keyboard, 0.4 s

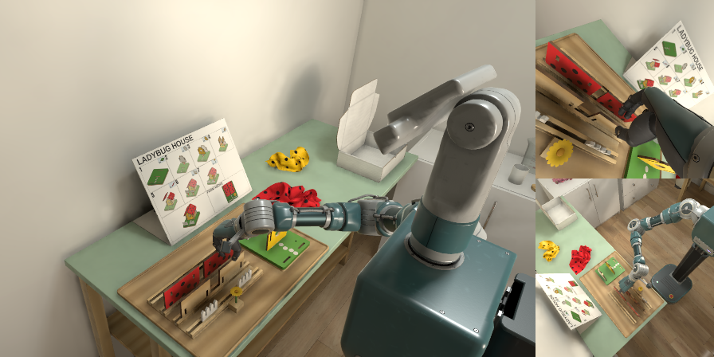R -54 794 832, 10 99 12, -80 0 60, 20, tips 15 29 124, 23 64 125, 7 65 125, -10 40 66, -21 39 60. Base. Camera 903, 4 54 84, 100 -7 0

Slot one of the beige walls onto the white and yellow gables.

> f5 x1
